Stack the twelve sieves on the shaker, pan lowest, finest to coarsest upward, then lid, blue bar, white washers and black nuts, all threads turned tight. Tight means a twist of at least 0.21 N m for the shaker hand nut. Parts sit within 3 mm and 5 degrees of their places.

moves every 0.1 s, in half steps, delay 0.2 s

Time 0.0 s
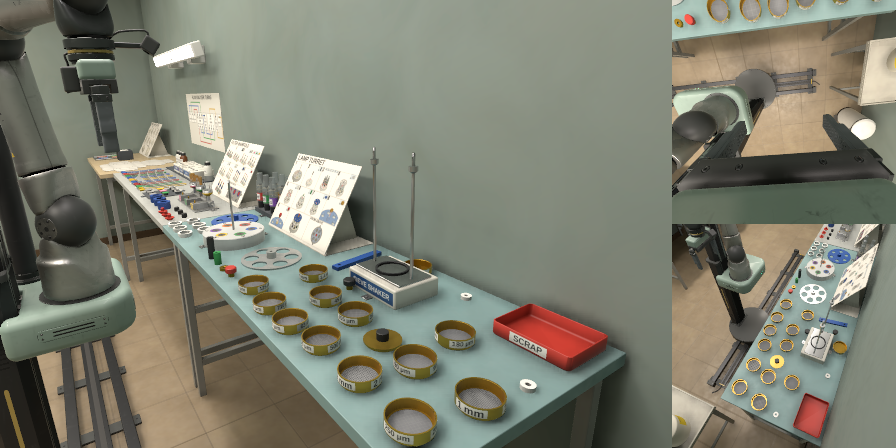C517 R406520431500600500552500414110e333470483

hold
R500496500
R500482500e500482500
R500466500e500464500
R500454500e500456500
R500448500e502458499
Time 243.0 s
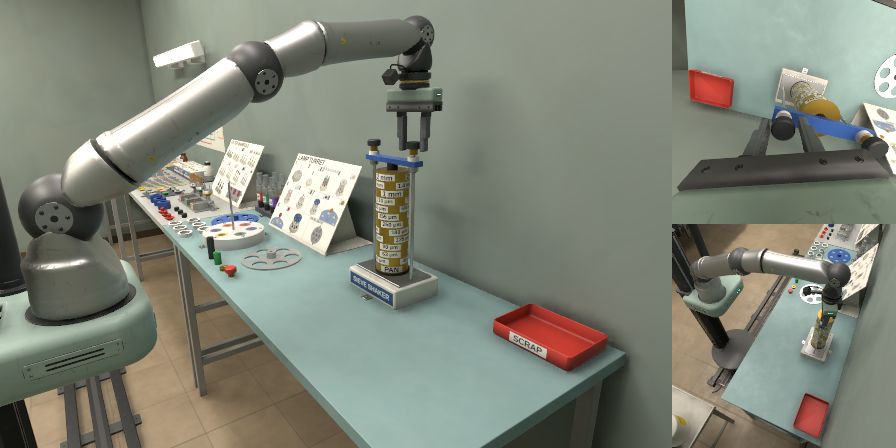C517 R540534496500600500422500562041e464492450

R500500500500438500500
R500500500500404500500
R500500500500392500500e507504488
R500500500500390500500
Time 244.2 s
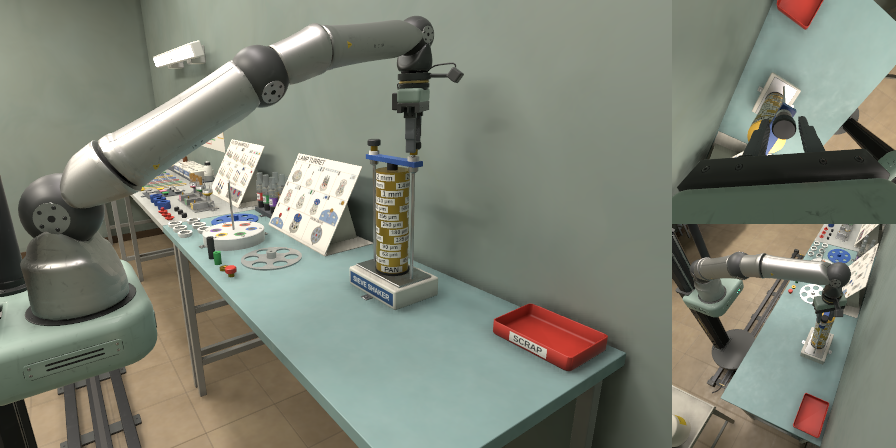C517 R540534496500600500493500400041e467494447

R497500499500390500500
R500500500500390500500
R500500500500390500500
R500500500499390498500
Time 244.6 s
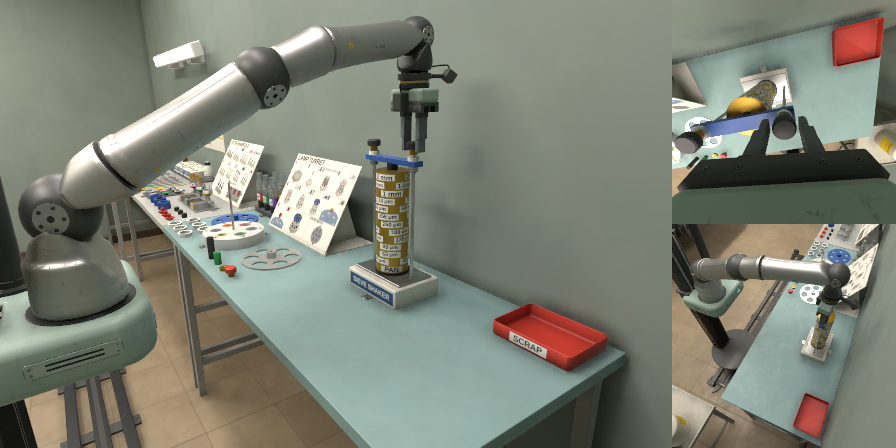C517 R540534496500600500561500421041e467495446

R500500500500390500500e508510494
R500500500500390500500
R502502499500392500500
R500498500500390500500
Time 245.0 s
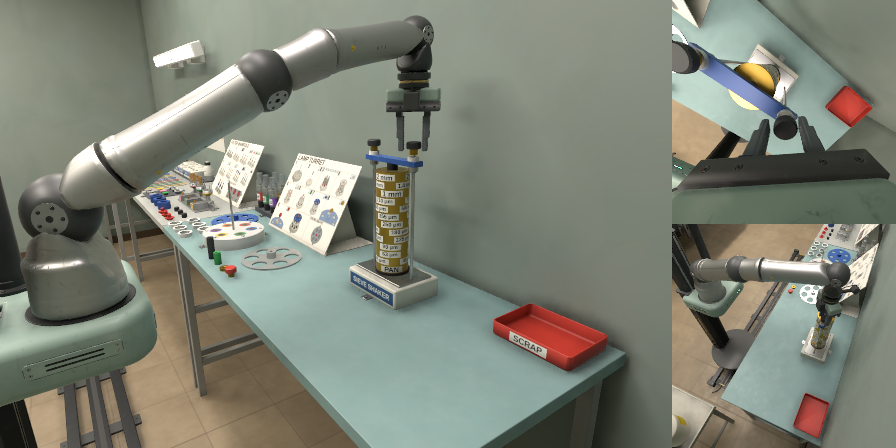C517 R540534496500600500600500503041e469496444

R501500502500390500500
R500502500499390498500
R499500498499390498500
R500498500500390500500e506510498
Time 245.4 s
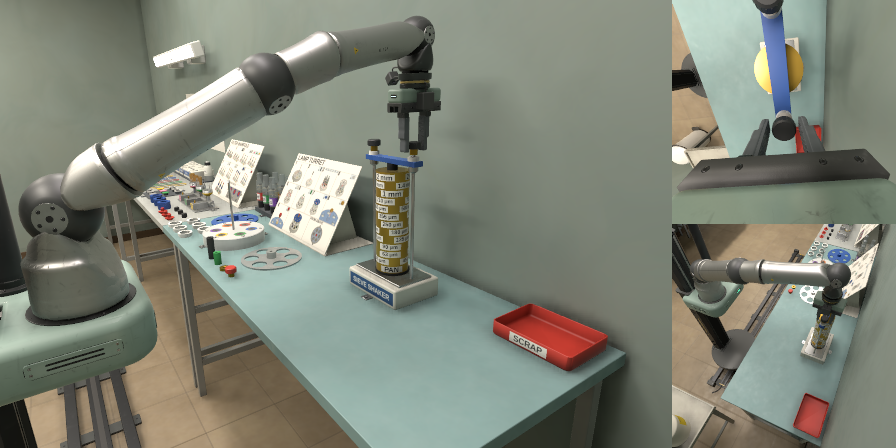C517 R540534496500600500573500568041e469497444

R501502502500392500500
R500502500500392500500
R499498498500390500500
R500500500500406500500
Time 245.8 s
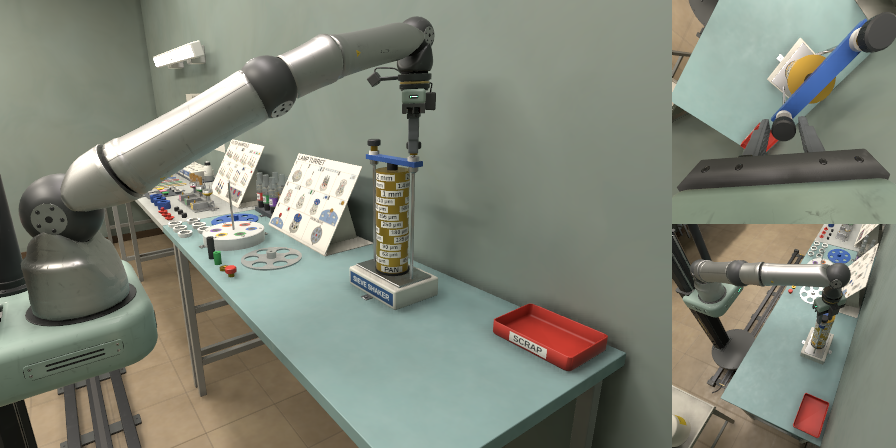C517 R540534496500600500488500599041e470498443

R502500499500450500500
hold
hold
hold
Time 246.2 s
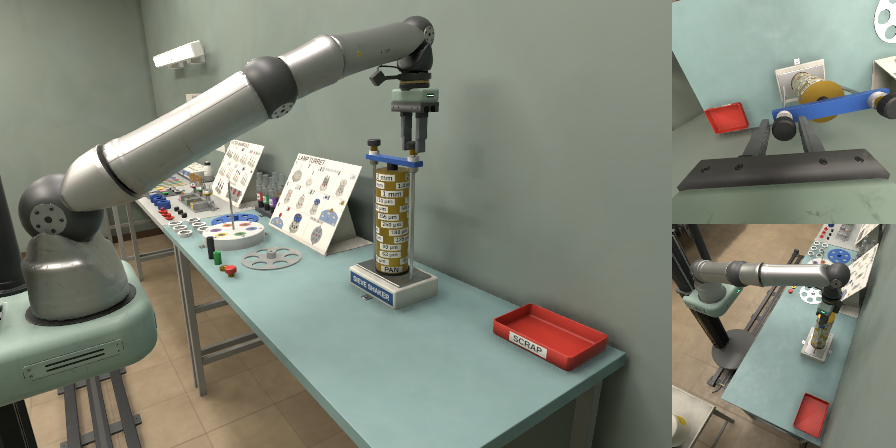C517 R540534496500600500457500590041e470498443

R500500500500500500460
hold
hold
hold
R500500500500518500500
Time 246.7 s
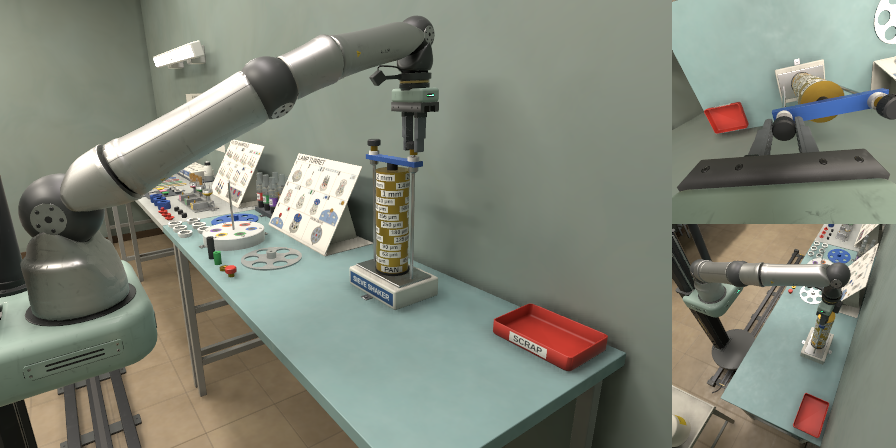C517 R540534496500600500457500590031e470498443

R500500500500560500500
R500500500500596500500e501502502
R500500500500608500500
R500500500500608500500
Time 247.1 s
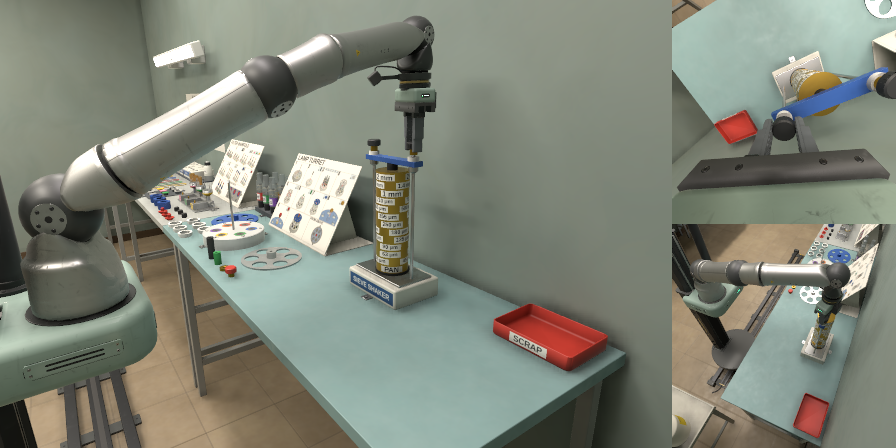C517 R540534496500600500506500600031e470498443

R500500500500610500500
R500500500500610500500
R500500500500610500500
R499500498500610500500
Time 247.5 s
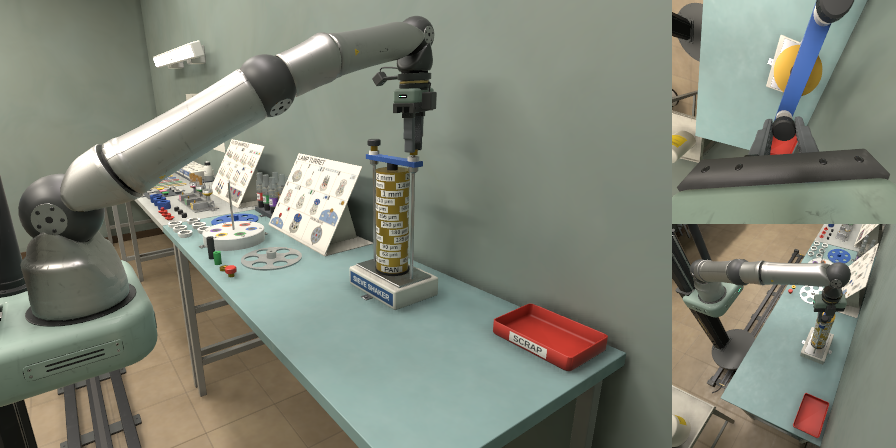C517 R540534496500600500578500563031e469497444

R499500498500610500500e501496497
R499500498500610500500
R499500498500610500500
R499500498500610500500
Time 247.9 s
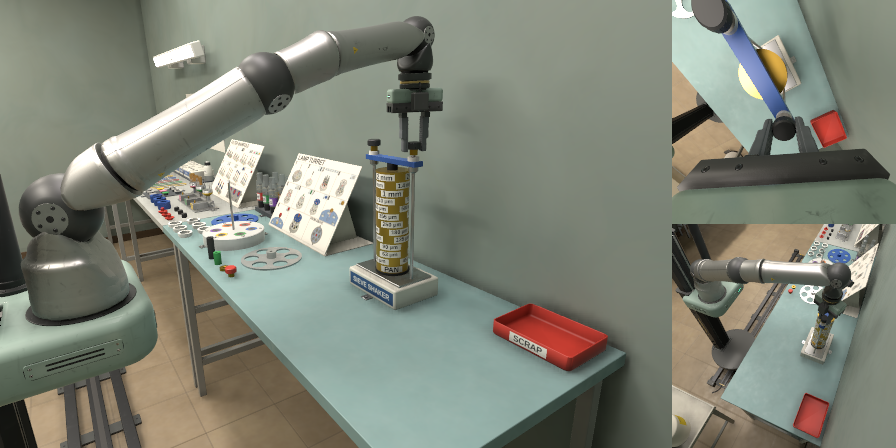C517 R540534496500600500600500495031e469496445

R499500498500610500500
R497500499500610500500
R497500499500610500500
R497500499500610500500e498496497
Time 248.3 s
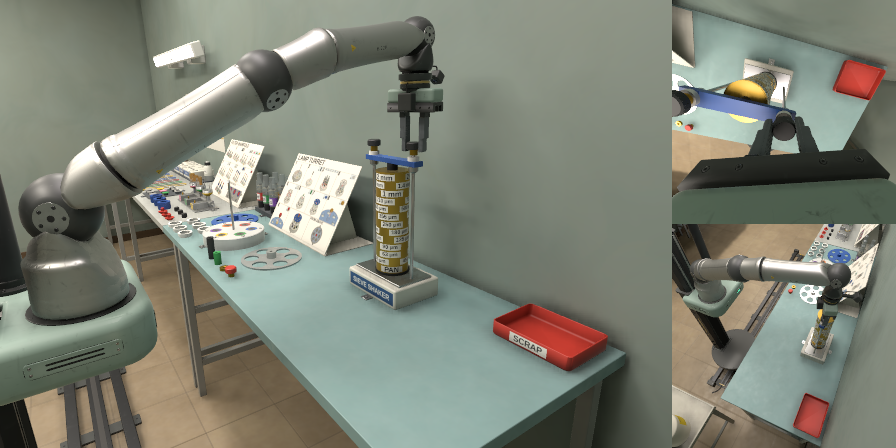C517 R541534496500600500563500423031e468495446

R497500499500610500500
R497500499500610500500
R496500501500610500500
R496500501500610500500
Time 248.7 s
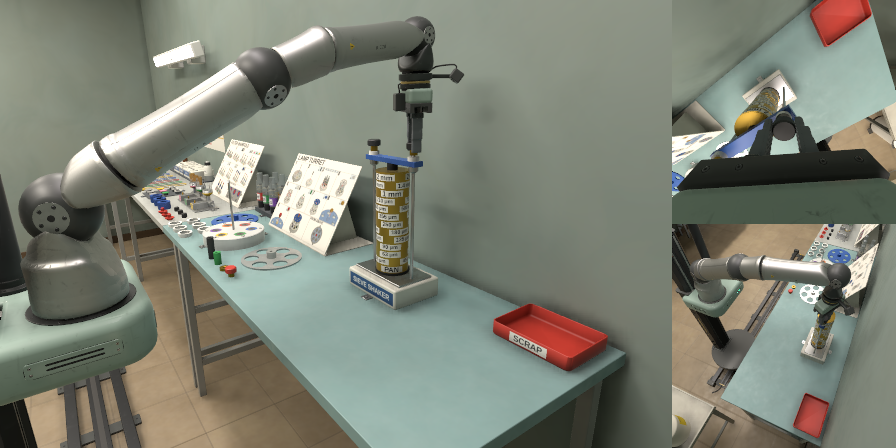C517 R541534496500600500475500403031e467494447

R496500501500608500500
R497500502500608500500
R497500502500610500500
R497500502500610500500e497498502
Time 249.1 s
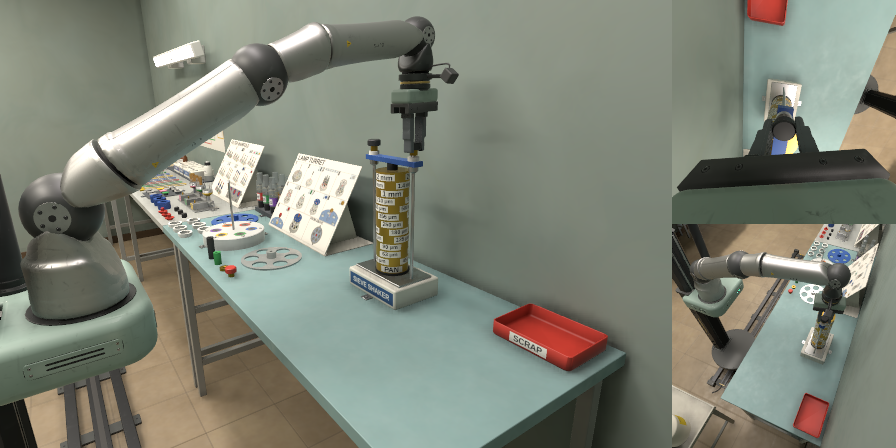C517 R541534496500600500417500444031e466493448

R497500502500610500500
R498500501500610500500
R498500501500608500500
R499500503500592500511
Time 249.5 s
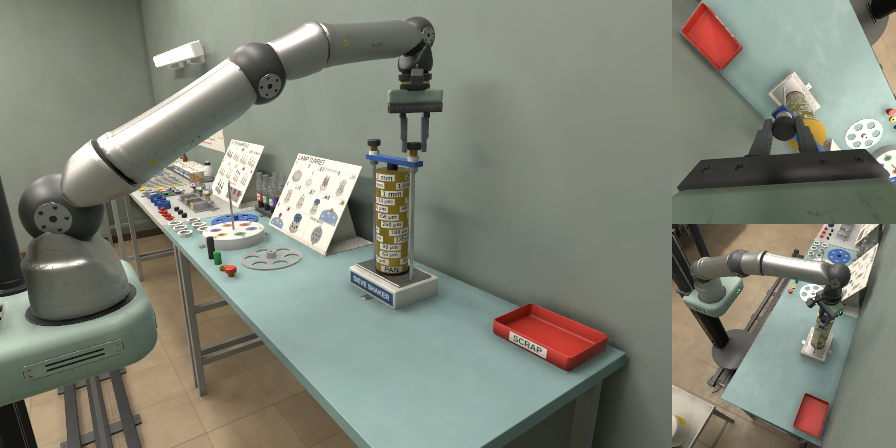C517 R540534496500600500406500534031e465492449

R499500503500550500500
hold
R499500498500502500500
R499500498500484500500
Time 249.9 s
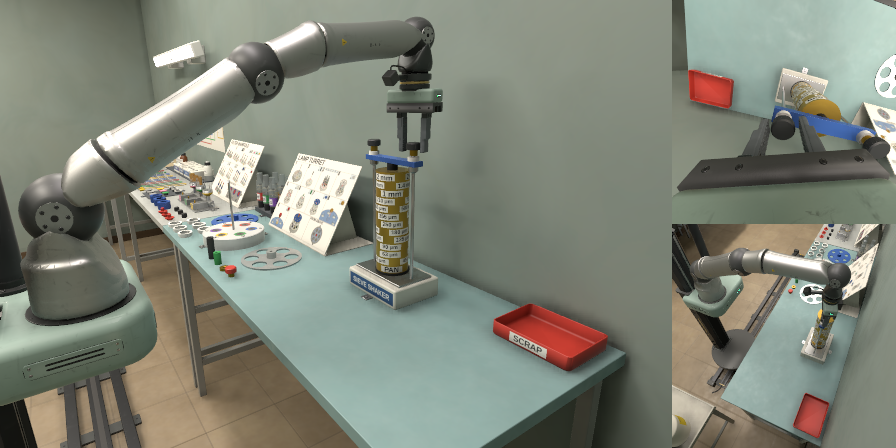C517 R540534496500600500421500562042e464492450

R500500500500440500500
R500500500500404500500
R500500500500392500500e507506488
R500500500500390500500
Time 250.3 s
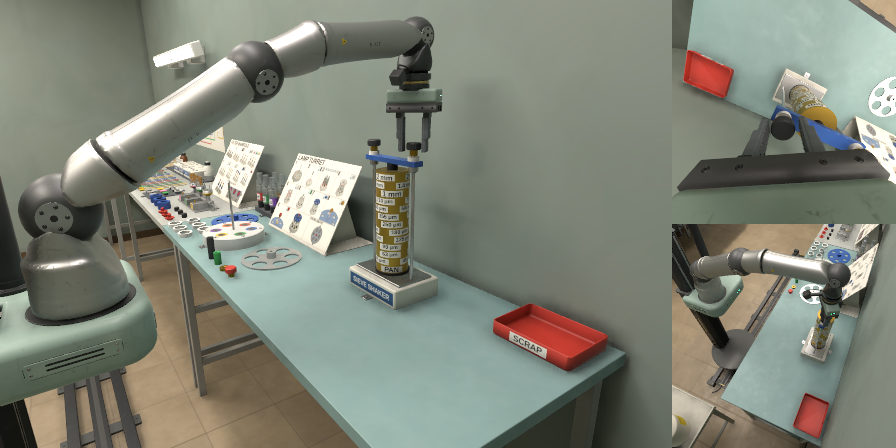C517 R540534496500600500404500526042e464492449

R502500499500390500500
R501500502500390500500
R500500500500390500500
R502500499500392500500
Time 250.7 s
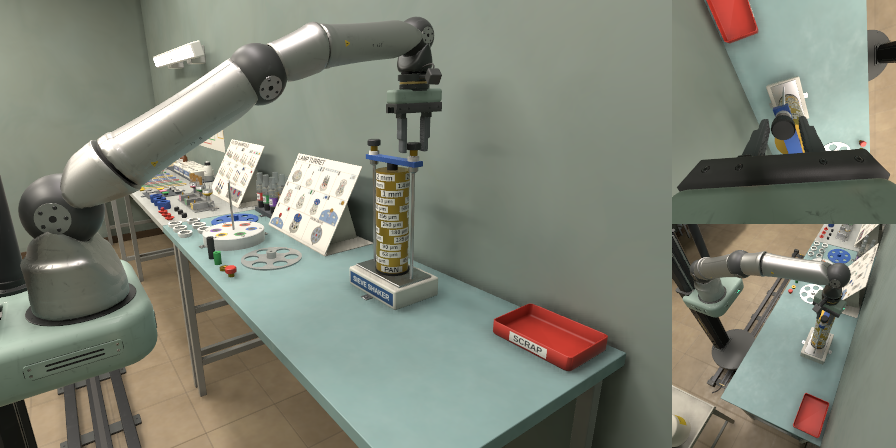C517 R540534496500600500422500438042e466493448

R500500500500390500500
R500502500500390500500e508508490
R500500500500390500500
R500500500500392500500
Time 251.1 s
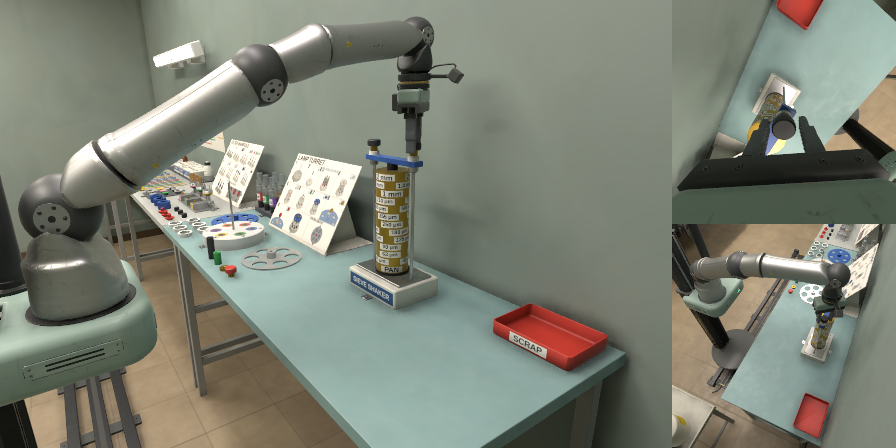C517 R540534496500600500483500401042e467494446

R500498500500390500500
R499500498498390501500
R500500500498390501500
R498500501500390500500
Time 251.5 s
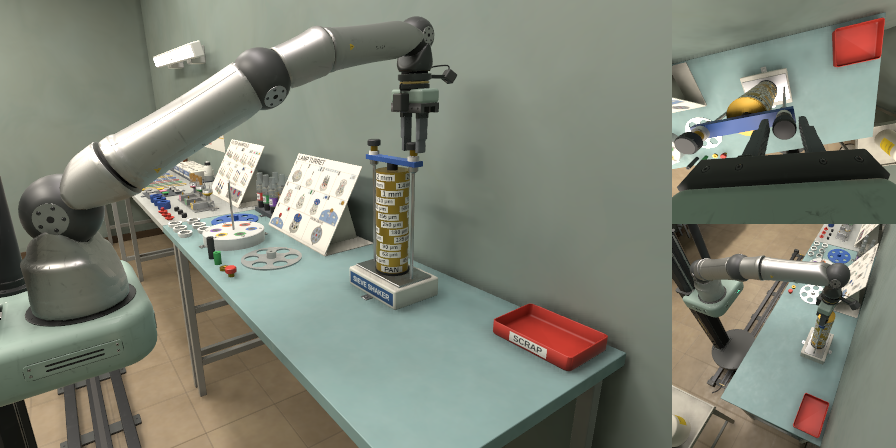C517 R540534496500600500569500428042e467495446

R498502501500390500500e507504488
R502500499500390500500
R503500501500390500500
R500500500500390500500
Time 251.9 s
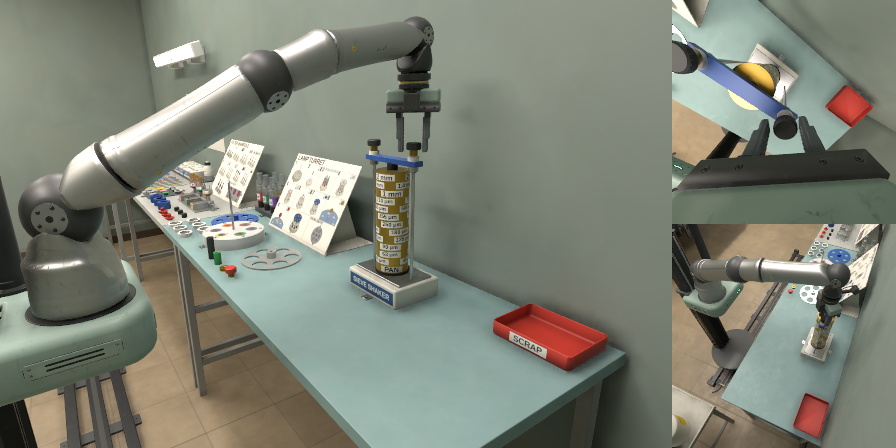C517 R540534496500600500600500492042e469496445

R499500498500390500500
R500502500500392500500
R498500501500392500500
R500500500500390500500e506508494
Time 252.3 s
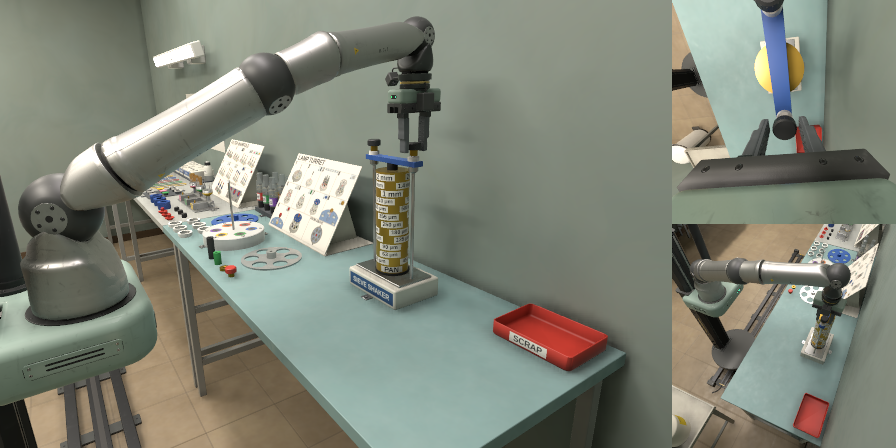C517 R540534496500600500573500568042e469497444

R500500500500390500500
R502500499500390500500
R500500500500390500500
R500500500500408500500
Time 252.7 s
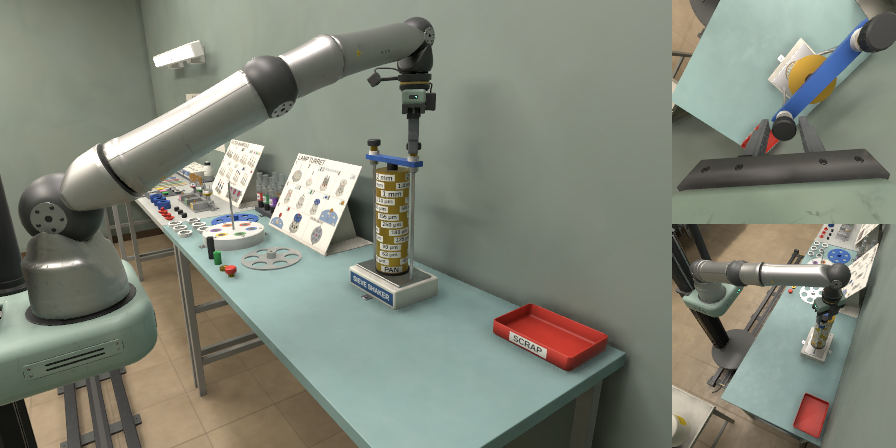C517 R540534496500600500488500599042e470498443

R500500500500450500500
hold
hold
R501500502500500500460
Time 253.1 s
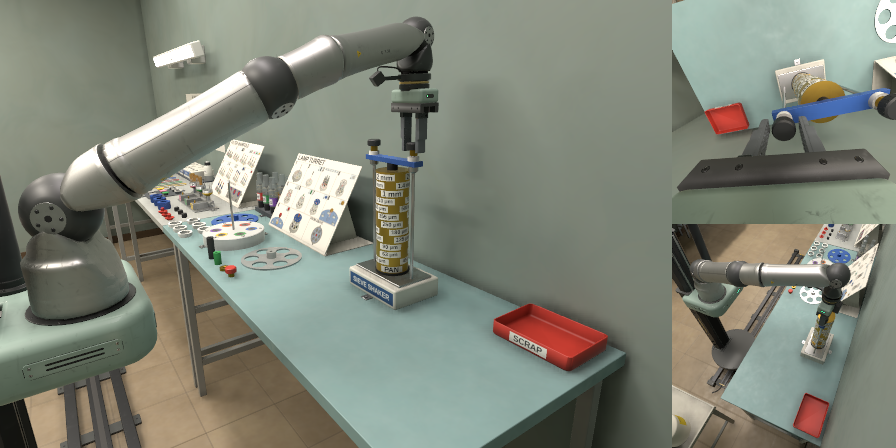C517 R540534496500600500457500590042e470498443

R500500500500500500460
R500500500500500500469
hold
R500500500500504500500
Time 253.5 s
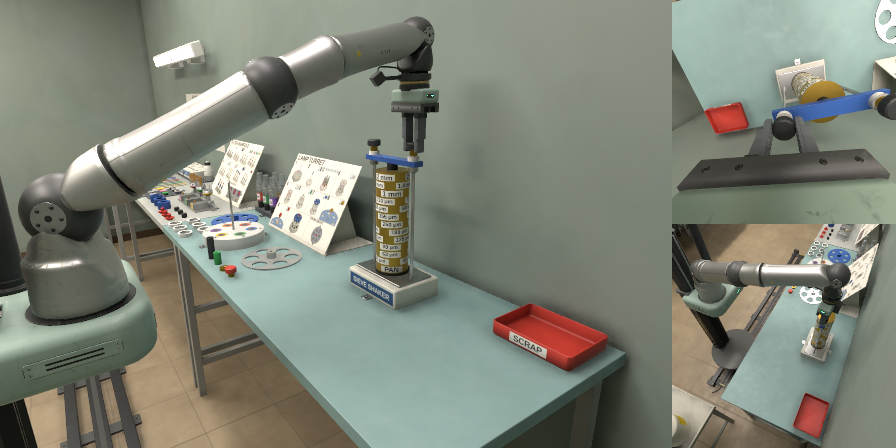C517 R540534496500600500457500590031e470498443

R500500500500538500500
R500500500500580500500e499502498
R500500500500604500500
R500500500500610500500
R500500500500610500500
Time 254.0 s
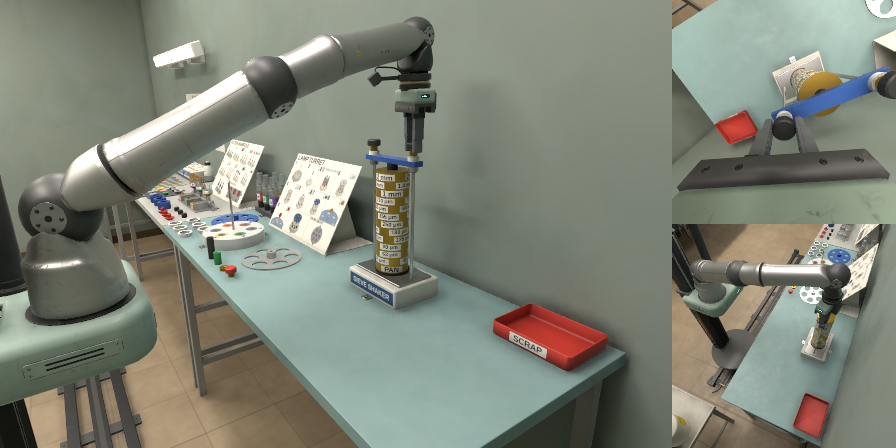C517 R540534496500600500496500600031e470498444

R500500500500610500500
R500500500500610500500
R500500500500610500500e496498498
R499500498499608498500
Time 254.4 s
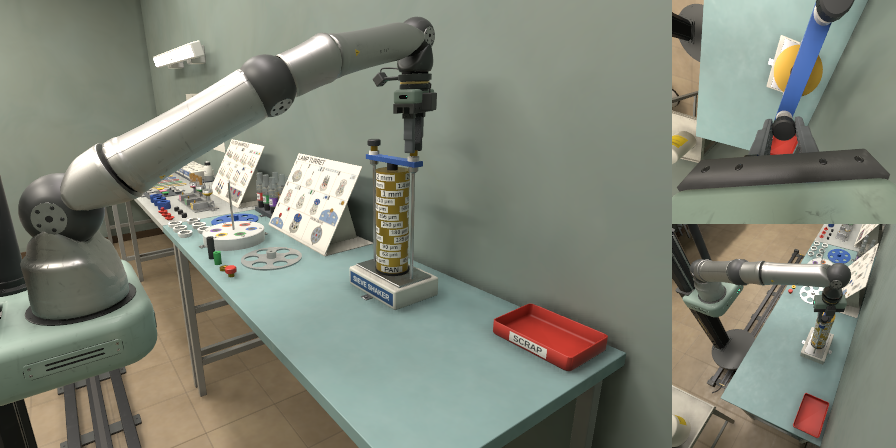C517 R540534496500600500571500570031e469497445

R499500498500610500500
R499500498500610500500
R499500498500610500500
R499500498500610500500
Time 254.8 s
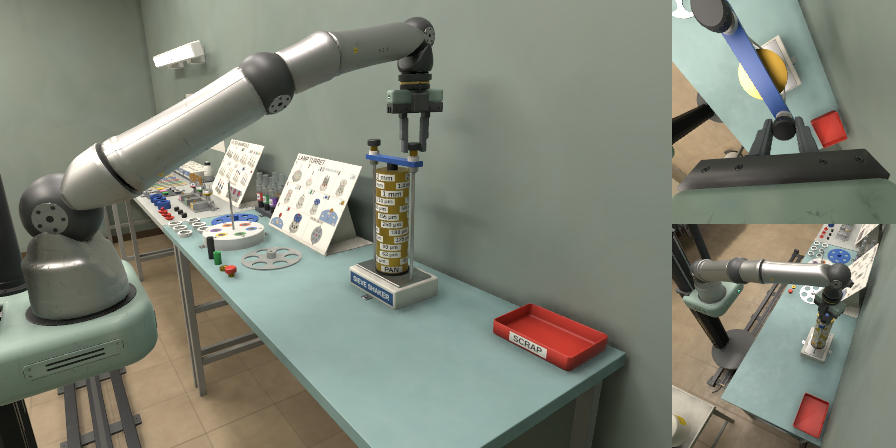C517 R540534496500600500599500485031e468496445

R497500499500610500500e499496498
R497500499500610500500
R497500499500610500500
R497500499500608500500
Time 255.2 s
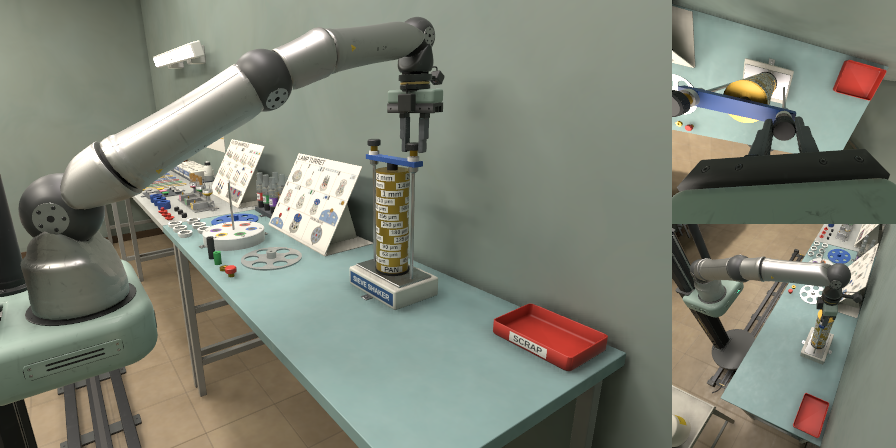C517 R541534496500600500563500423031e468495445

R497500499500610500500
R497500499500610500500
R497500499500610500500
R496500501500610500500e498496501
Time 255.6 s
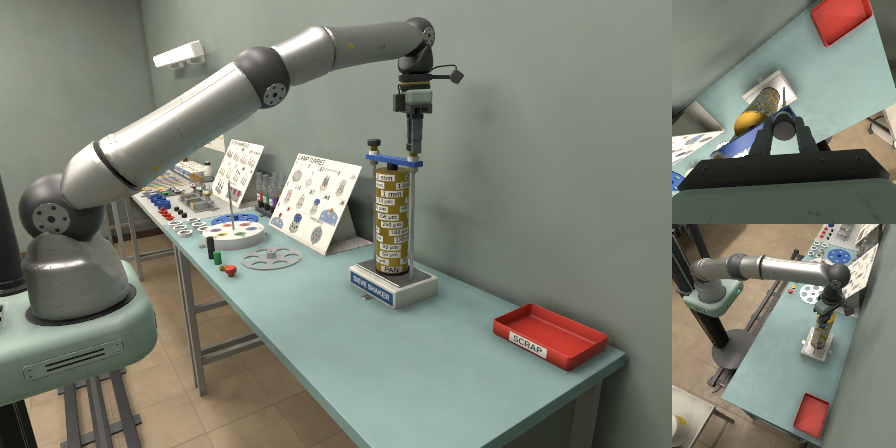C517 R541534496500600500475500403031e466494447

R496500501500610500500
R497500502500610500500
R497500502500610500500
R498500501500608500500
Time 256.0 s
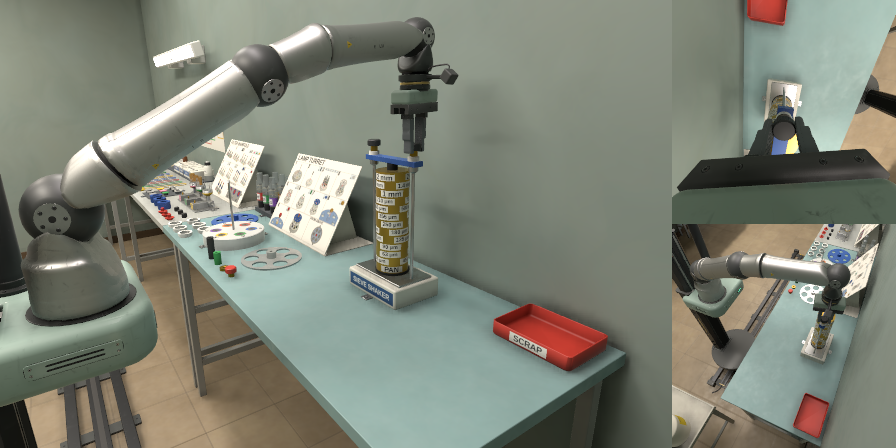C517 R541534496500600500412500453031e466493448

R498500501500608500500
R498500501500610500500
R498500501500608500510e497496499
R498500501500572500500
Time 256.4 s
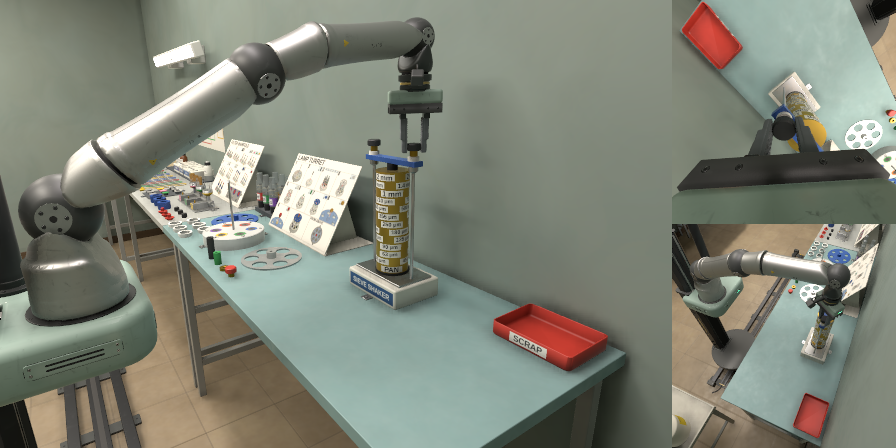C517 R540535496500600500403500523031e464492449

R500500500500530500500
hold
R500500500500496500500
R500500500500462500500
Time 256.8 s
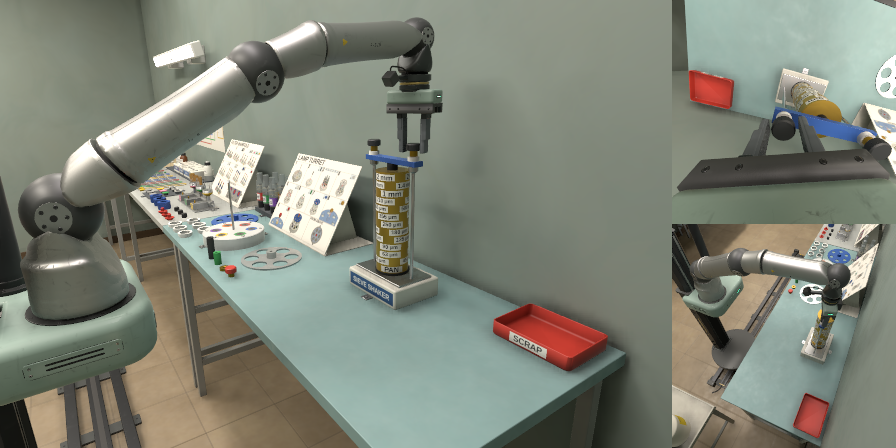C517 R540535496500600500422500563041e464492449

R500500500500418500500
R500500500500396500500
R500500500500390500500
R500500500500390500500
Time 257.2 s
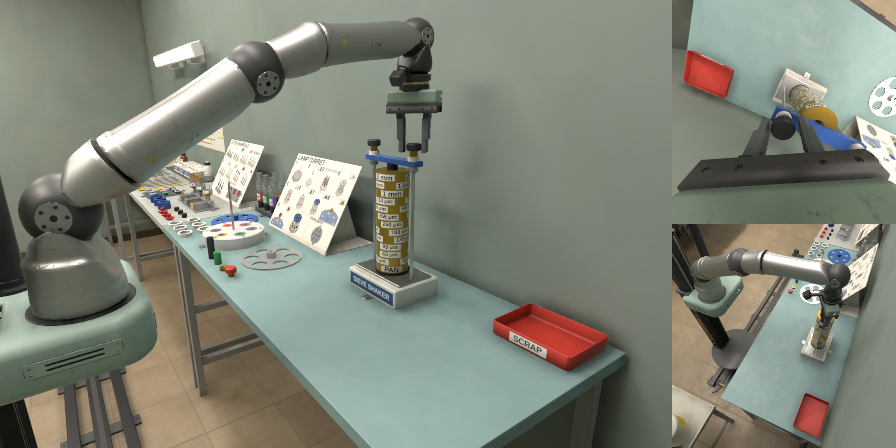C517 R540535496500600500404500526041e465492449

R500500500500390500500
R500500500500390500500
R500500500500390500500e509510492
R500500500500390500500
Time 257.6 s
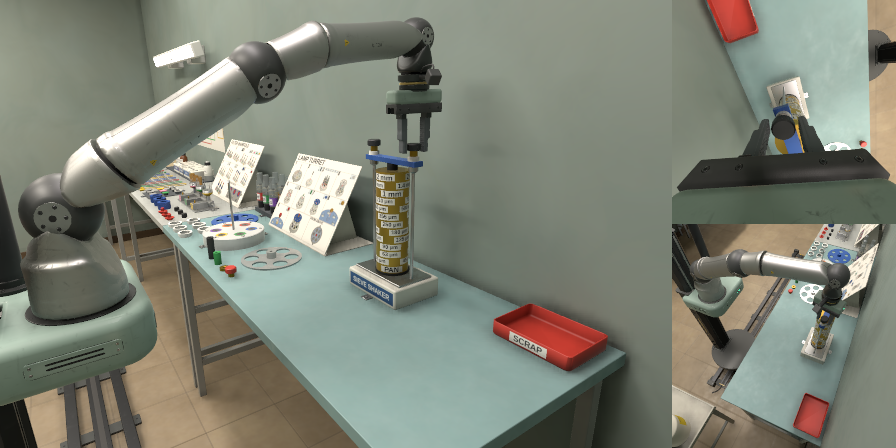C517 R540534496500600500416500446041e465492447

R502500499500392500500
R498500501498390501500
R500502500498390501500
R500500500500390500500
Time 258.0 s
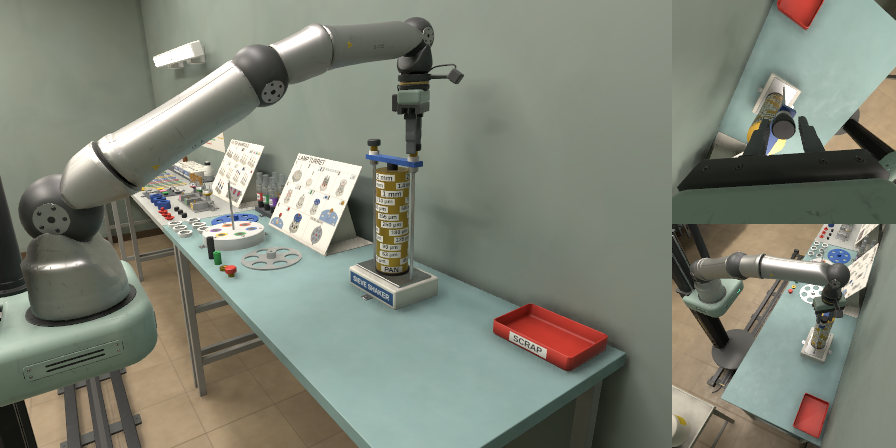C517 R540534496500600500493500400041e467494446

R500500500500392500500
R500500500500392500500e508506490
R500500500500390500500
R501500497500390500500
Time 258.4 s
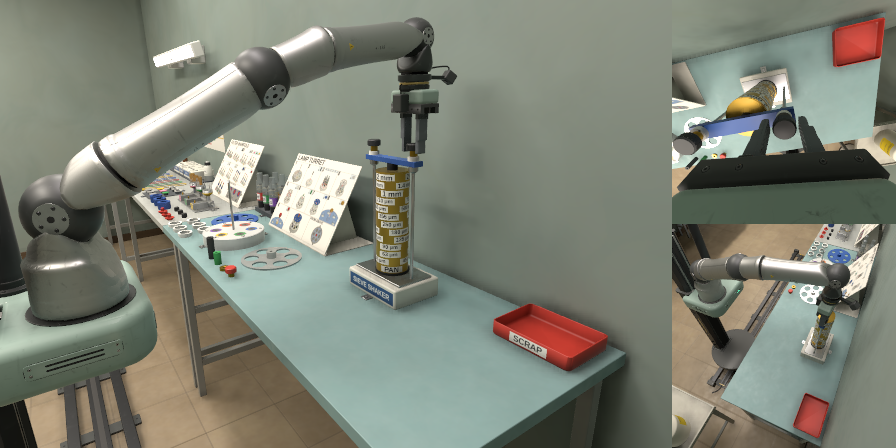C517 R540535496500600500569500427041e468495445

R500500500500390500500
R501500502500390500500
R500500500500390500500
R500500500500390500500e505510497
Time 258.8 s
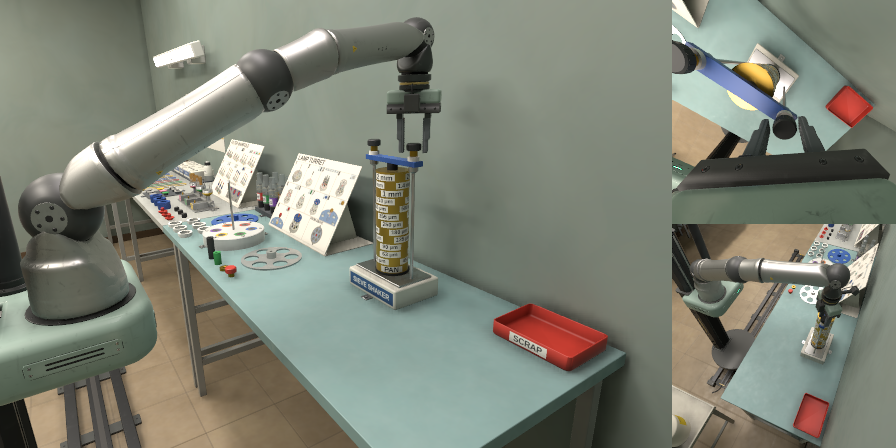C517 R540535496500600500600500503041e469496444

R500500500500390500500
R500500500500392500500
R498500501499392498500
R500500500499390498500
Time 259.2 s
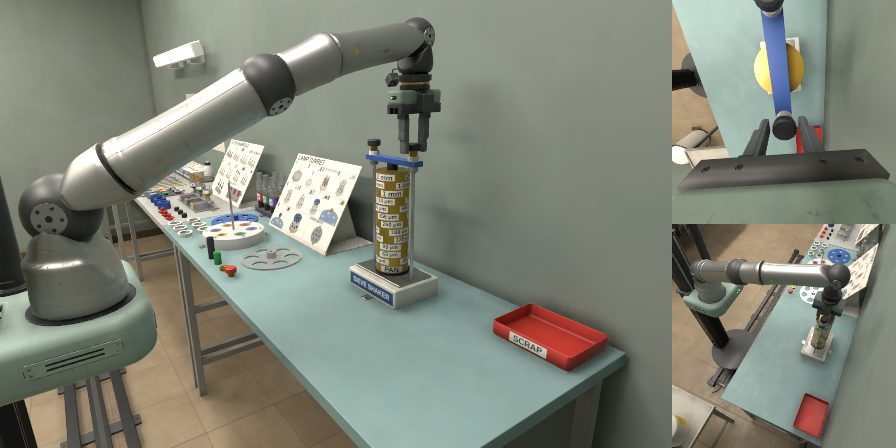C517 R540535496500600500566500575041e470497444

R500500500500390500500
R500500500501390502500e507512496
R502500499500394500500
R502500499500428500500
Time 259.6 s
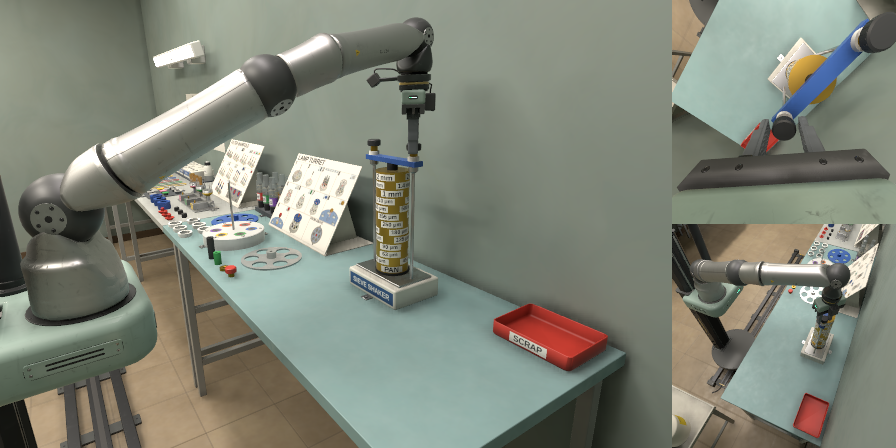C517 R540535496500600500499500600041e470498443

R498500501500472500500
R498500501500494500500
hold
R500500500500500500460
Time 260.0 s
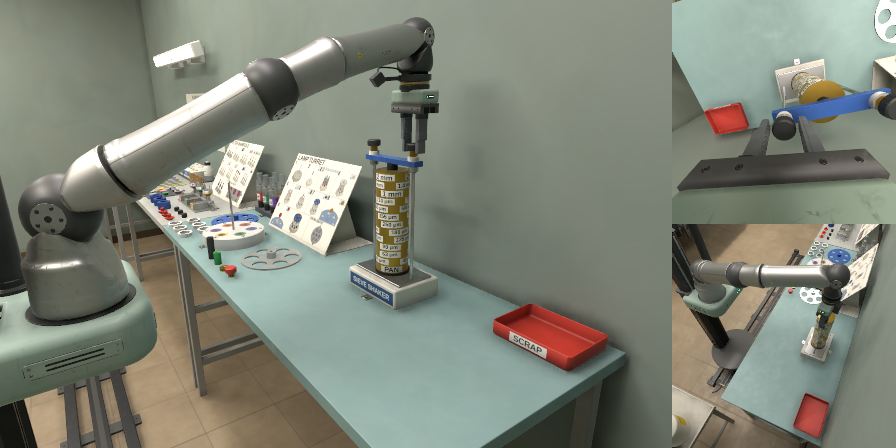C517 R540535496500600500457500590041e471499443

hold
hold
hold
R501500502500504500500
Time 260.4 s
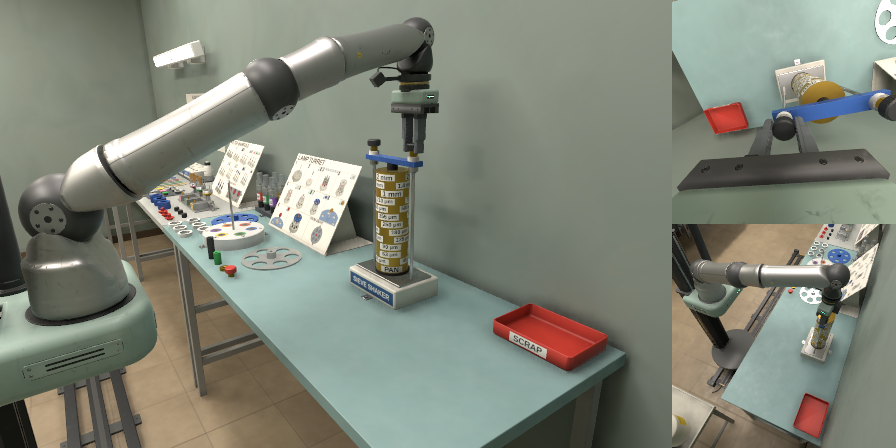C517 R540534496500600500457500590030e471499443

R501500502500536500500
R501500502500578500500
R501500502500600500500
R500500500500604500500
R500500500500604500500e499498498
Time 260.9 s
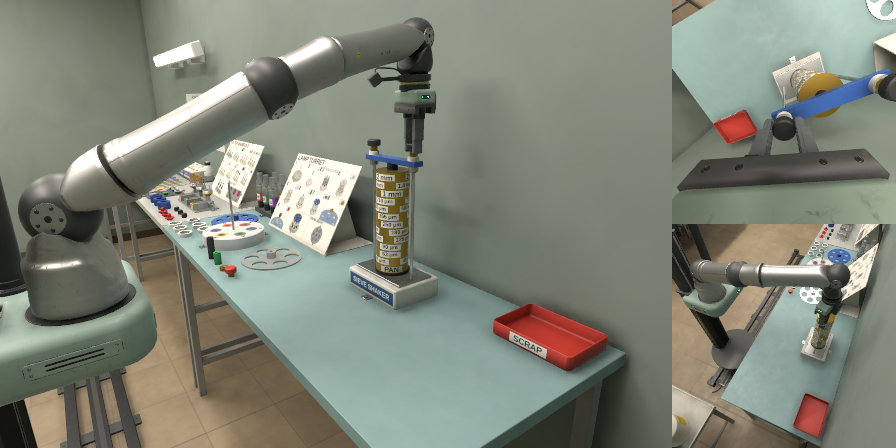C517 R540535496500600500503500600030e470498443

R500500500500606500500
R500500500500604500500
R500500500500604500500
R499500498500604500500
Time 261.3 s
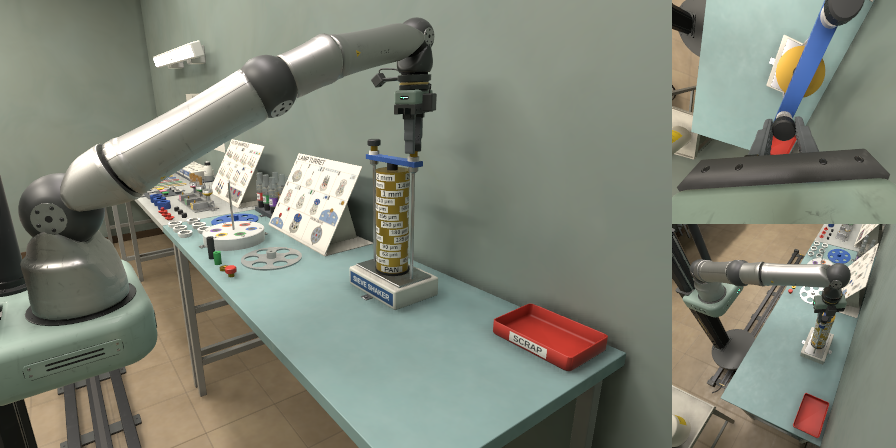C517 R540535496500600500573500568030e470497444

R499500498500604500500
R499500498500604500500e497498499
R499500498500604500500
R498500497500604500500
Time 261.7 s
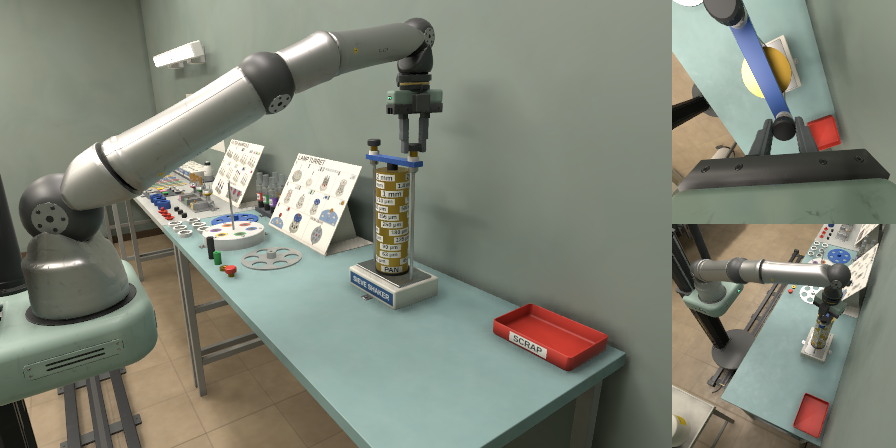C517 R540535496500600500600500506030e469497445

R498500497500606500500
R496500498500604500500
R496500498500604500500
R496500498500604500500e499494498
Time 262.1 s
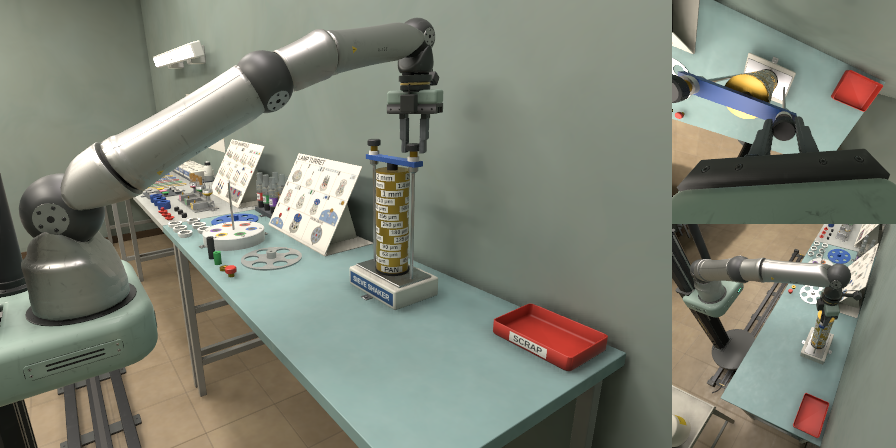C517 R541535496500600500574500433030e468495445

R496500498498604501500
R494500499500604500500
R496500501500604500500
R496500501501604502500
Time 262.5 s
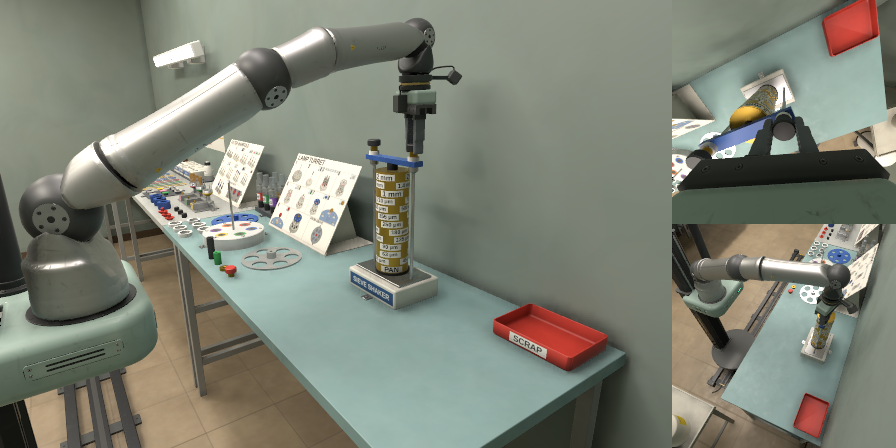C517 R541535496501600500495500400031e467494446

R496500501501604502500
R496500501501604502500
R497500502501604502500e498498501
R497500502500604500500
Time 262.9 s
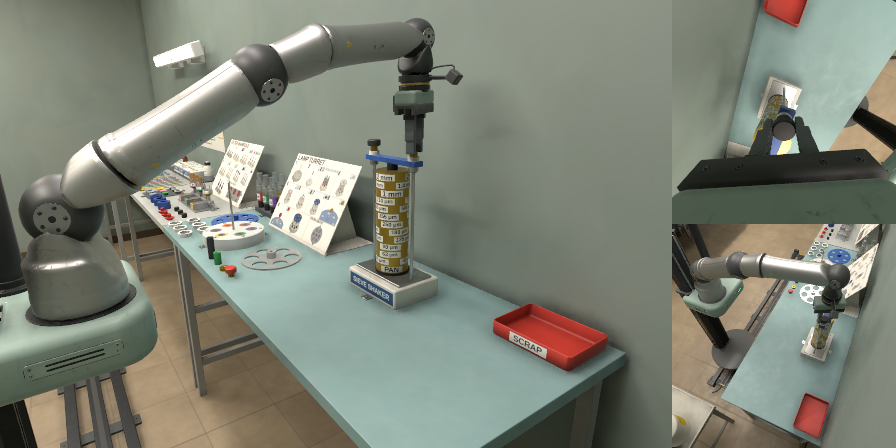C517 R541535496501600500432500426030e466493447

R497500502500602500500
R497500502500584500500
R498500504500560500500
R498500501500536500500
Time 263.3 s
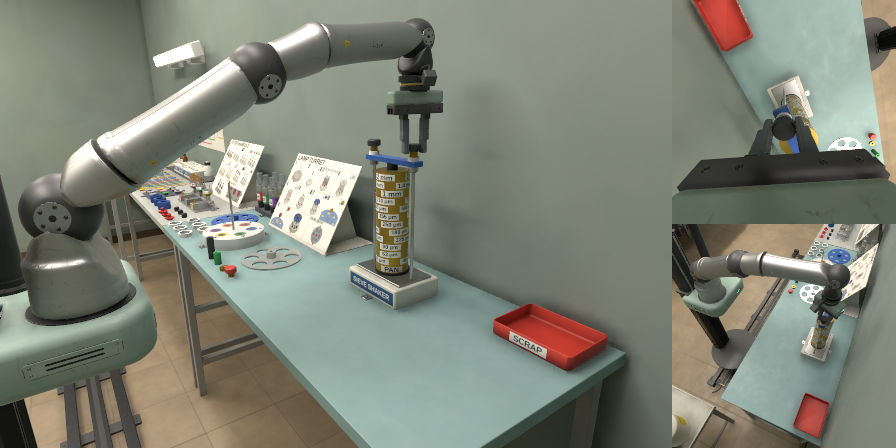C517 R540535496500600499400500499031e465492448

hold
hold
R498500497501522502500
R498500497501542502500
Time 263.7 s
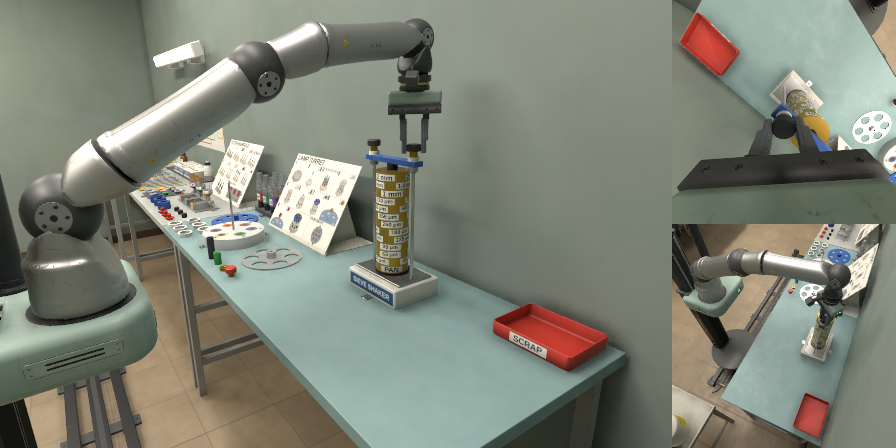C517 R540535496500600500401501513031e465492449

R497500499500548500500
R497500499500548500500
R497500499500548500500
R497500499500546500500e502502499
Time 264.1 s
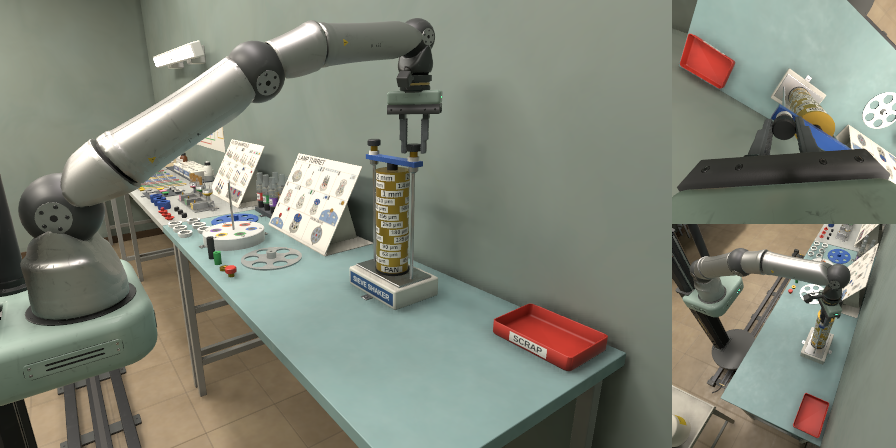C517 R540535496500600500408500540031e464491449

R498500501500530500500
hold
hold
R497500499500502500513
